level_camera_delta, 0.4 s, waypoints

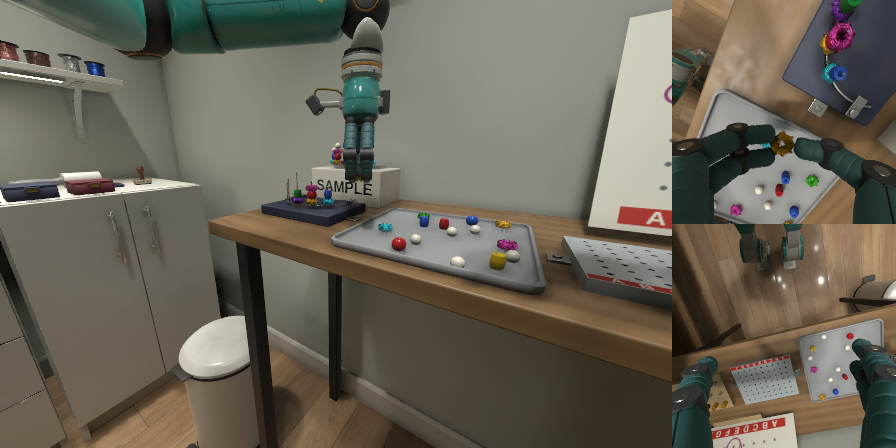R 169 -117 131, 0 100 0, -70 0 71, 126, tips 0 -75 146, 12 74 147, -12 74 147. L 39 48 413, 1 100 0, 14 -1 99, 15, tips 0 17 129, 12 -16 131, -12 -15 131. Base. Camera 928, 0 28 96, 100 0 0

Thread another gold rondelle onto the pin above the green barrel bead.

R500500500 L417461550500537501497t500499499i500501499m500500500
